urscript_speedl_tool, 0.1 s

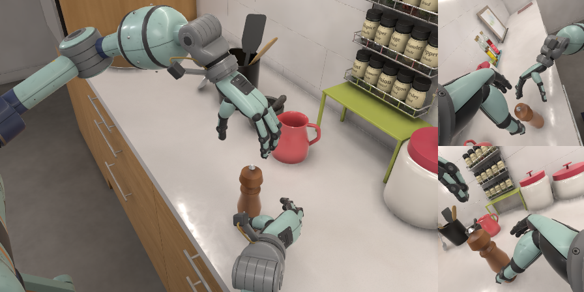R 91 600 523, -31 50 81, 93 -1 36, 90, tips 15 -5 125, 21 98 126, 4 101 126, -13 99 122. L 47 460 579, 0 100 0, -85 0 52, 81, tips 15 1 124, 21 -96 126, 4 -94 125, -13 -95 121. Camera 1636, 0 63 78, 100 0 0

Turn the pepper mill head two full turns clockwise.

speedl(in_tool([0.019, 0.008, -0.146, 0.00, 0.00, 0.00]), a=5) # right
rq_move(15) # right
set_thumb([0.000, 0.000, 0.000]) # right
set_index([0.000, 0.000, 0.000]) # right
set_middle([0.000, -0.021, 0.000]) # right
set_ring([0.000, 0.000, 0.000]) # right
speedl(in_tool([0.037, 0.047, -0.057, 0.00, 0.00, -0.53]), a=5) # left
rq_move(37) # left
set_thumb([0.000, 0.000, 0.000]) # left
set_index([0.000, 0.000, 0.000]) # left
set_middle([0.000, 0.000, 0.000]) # left
set_ring([0.000, 0.000, 0.000]) # left
